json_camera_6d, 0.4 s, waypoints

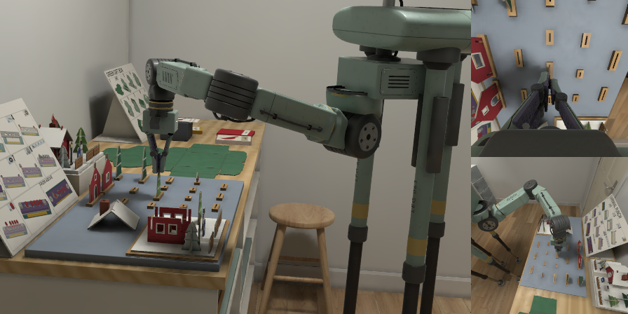R -199 23 1724, -5 97 22, 100 7 -7, 3. Base. Camera 516, 5 -97 -22
{"arm": {"position": [-0.199, 0.023, 1.724], "rotation": [0.086, -0.217, 0.972, 0.995, 0.066, -0.073], "gripper": 0.003}, "base": [0.000, 0.000, 0.000]}

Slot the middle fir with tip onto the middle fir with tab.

{"arm": {"position": [-0.198, 0.011, 1.720], "rotation": [0.078, -0.218, 0.973, 0.996, 0.064, -0.065], "gripper": 0.000}, "base": [0.000, 0.000, 0.000]}
